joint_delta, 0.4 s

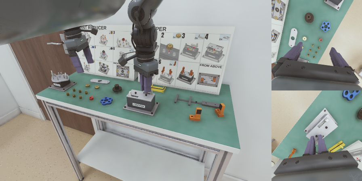R joints 97 -4 -135 85 -45 11 -145, 459 2 101, 0 0 -100, 57 82 0, 14. L joints 91 56 -110 105 -64 -2 -119, 458 291 170, 4 -13 -99, -97 -24 -1, 94. Torso joints 575. Base. Camera -35 -183 415, 77 36 -52, 39 -92 -5

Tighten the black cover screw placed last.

R511465439495566517274500 B500500500
